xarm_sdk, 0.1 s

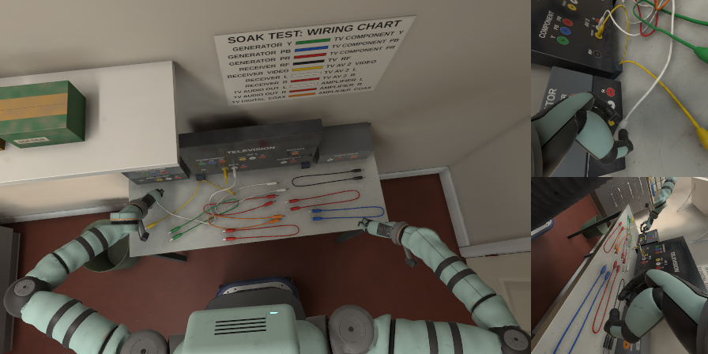R 349 -401 125, 39 -12 -91, 29 96 0, 8, tips 14 25 91, 15 54 92, 5 37 62. L 533 297 43, 30 26 -92, -65 76 1, 2, tips 15 -29 90, 15 -49 92, 5 -37 54. Base. Camera 224 -50 1218, 28 -4 -96, -12 -99 0
right.set_servo_cartesian([349.1, -400.6, 125.4, -179.8, 24.2, 163.0])
right.set_gripper_position(87)
right.move_thumb(14.4, 24.7, 90.6)
right.move_index(14.9, 54.3, 91.7)
right.move_middle(5.0, 36.8, 62.3)
left.set_servo_cartesian([532.8, 297.0, 42.5, 179.4, 23.4, -139.7])
left.set_gripper_position(19)
left.move_thumb(14.6, -28.6, 90.3)
left.move_index(15.4, -48.7, 91.8)
left.move_middle(5.4, -37.4, 54.0)
base.move(0.0, 0.0, 0.0)

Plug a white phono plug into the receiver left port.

right.set_servo_cartesian([349.1, -400.8, 125.3, -179.8, 24.2, 163.0])
right.set_gripper_position(86)
right.move_thumb(14.5, 24.8, 91.0)
right.move_index(14.6, 54.3, 92.1)
right.move_middle(4.7, 36.9, 62.2)
left.set_servo_cartesian([533.8, 288.4, 42.8, 179.5, 22.7, -148.3])
left.set_gripper_position(0)
left.move_thumb(15.3, -32.3, 88.6)
left.move_index(16.2, -44.7, 89.8)
left.move_middle(5.4, -37.4, 54.2)
